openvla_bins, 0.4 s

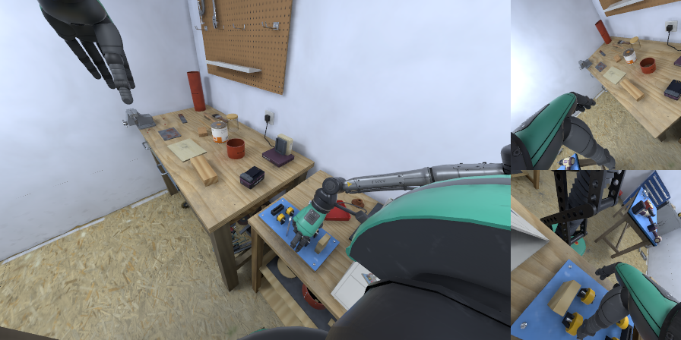R 181 233 602, 8 63 77, -75 55 -36, 96, tips 15 -12 123, 23 105 125, 6 102 125, -10 40 66, -22 39 60. L -241 -152 319, -1 78 62, 50 54 -68, 96, tips 15 12 123, 21 -106 124, 4 -106 125, -13 -107 122, -28 -104 102. Base. Head -30 38. Camera 625, 0 -78 -62

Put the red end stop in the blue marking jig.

131 108 113 128 129 129 212 128 139 129 128 118 129 128 117 128 128 128 128 128 128 128 128 128 128 128 128 128 255 128 128 128 128 128 128 128 128 128 128 128 128 128 128 128 128 128 128 128 128
